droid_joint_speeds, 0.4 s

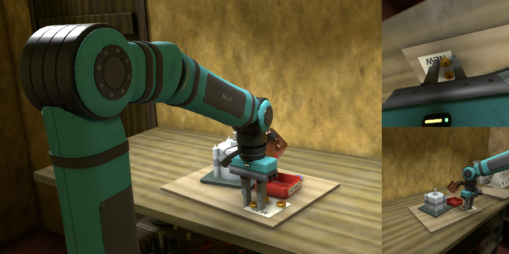R joints -1 -7 121 0 66 13, 558 8 25, 0 0 -100, 21 98 0, 31. Camera -375 -445 509, 80 54 -26, 54 -84 -7

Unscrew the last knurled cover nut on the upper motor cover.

[0.00, -0.04, -0.11, 0.00, 0.15, 0.33, 0.72]
